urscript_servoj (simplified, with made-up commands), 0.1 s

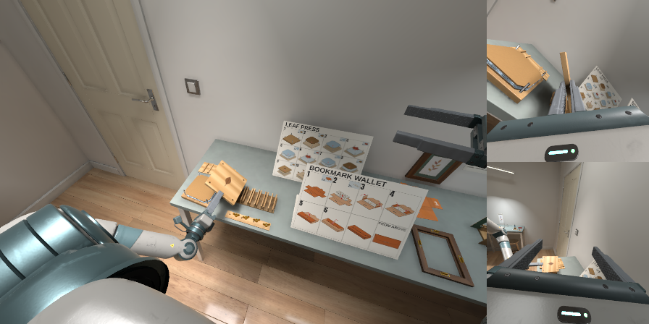R joints 47 16 -7 96 -83 83 -38, 659 -60 574, 11 99 -10, 99 -11 0, 128. L joints -1 53 -59 100 -76 -67 5, 513 420 116, 98 18 -2, 12 -53 84, 11. Torso joints 904. Base. Camera 125 46 833, 60 39 -70, 54 -84 0
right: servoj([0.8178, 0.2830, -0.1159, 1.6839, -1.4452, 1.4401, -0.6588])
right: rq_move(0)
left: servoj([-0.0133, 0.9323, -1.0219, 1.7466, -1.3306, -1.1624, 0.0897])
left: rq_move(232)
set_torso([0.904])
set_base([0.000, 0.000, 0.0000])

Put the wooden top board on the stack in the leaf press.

left: servoj([-0.0507, 0.9759, -1.0050, 1.6914, -1.3931, -1.1546, 0.4045])
left: rq_move(255)
set_base([0.000, 0.000, 0.0001])
